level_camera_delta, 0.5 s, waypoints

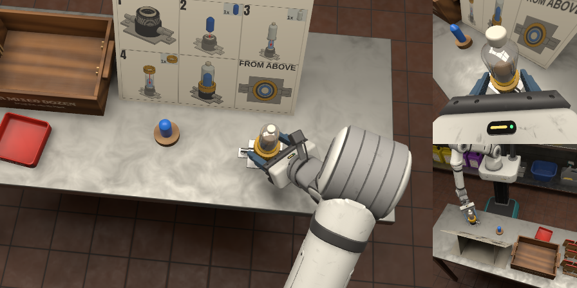R 117 1139 452, -48 61 63, 80 0 61, 68. Camera 1192, 0 93 37, 100 0 0

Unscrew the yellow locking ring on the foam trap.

R502500501499587498500
